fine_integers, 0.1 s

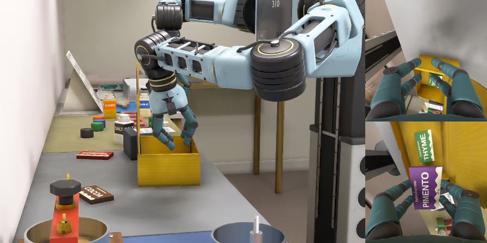R 338 -175 188, 0 -1 -100, 92 -38 1, 51, tips 19 -34 131, 19 33 131, -19 34 131, -19 -33 131. L 384 73 129, -28 -20 -94, 95 -19 -24, 18, tips 19 17 131, 19 -17 131, -19 -17 131, -19 17 131. Base. Camera 714 1249 385, -28 -95 -17, -96 28 0
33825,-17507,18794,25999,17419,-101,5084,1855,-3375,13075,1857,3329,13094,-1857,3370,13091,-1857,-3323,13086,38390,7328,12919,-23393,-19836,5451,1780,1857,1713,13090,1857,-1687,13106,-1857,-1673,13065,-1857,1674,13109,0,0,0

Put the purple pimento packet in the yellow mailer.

35848,-11381,13038,24852,19119,0,3605,1855,-2399,12921,1857,1677,12722,-1857,1689,12712,-1857,-1624,12708,38374,7948,12981,-23317,-19855,5660,1833,1857,1737,13096,1857,-1749,13052,-1857,-1717,13061,-1857,1664,13057,-10,-8,-2
